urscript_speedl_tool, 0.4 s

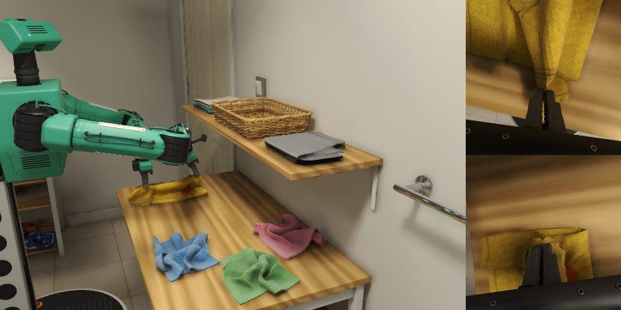R -170 593 1633, 30 92 27, 41 13 -90, 2. L -371 605 1533, -5 99 11, 37 12 -92, 4. Base. Camera 679, -1 30 95, 100 2 0

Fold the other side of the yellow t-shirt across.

speedl(in_tool([0.006, 0.091, -0.041, 0.16, 0.01, 0.01]), a=5) # right
rq_move(255) # right
speedl(in_tool([-0.002, 0.074, -0.033, 0.14, 0.00, 0.00]), a=5) # left
rq_move(240) # left
set_base([0.000, 0.000, 0.000])
